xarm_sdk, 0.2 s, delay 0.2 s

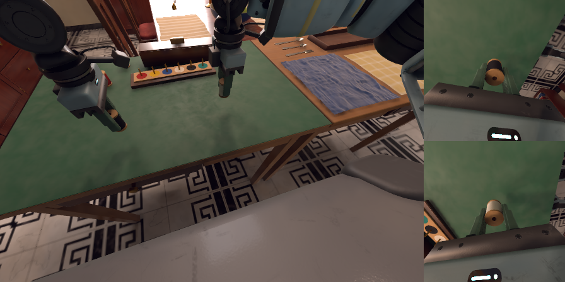R 574 -167 863, 0 1 -100, -100 0 0, 33. L 530 148 862, 0 0 -100, -100 -1 0, 32. Base. Camera 227 -20 1139, 52 -16 -84, -30 -96 0
right.set_servo_cartesian([574.1, -167.0, 862.5, -179.8, 0.4, -89.8])
right.set_gripper_position(255)
left.set_servo_cartesian([529.6, 147.6, 861.9, 179.7, 0.1, -89.3])
left.set_gripper_position(250)
base.move(0.0, 0.0, 0.0)

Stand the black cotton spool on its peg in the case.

right.set_servo_cartesian([539.1, -193.7, 876.0, -179.7, 0.1, -87.9])
right.set_gripper_position(178)
left.set_servo_cartesian([514.5, 87.4, 873.3, 179.7, -0.1, -87.5])
left.set_gripper_position(0)
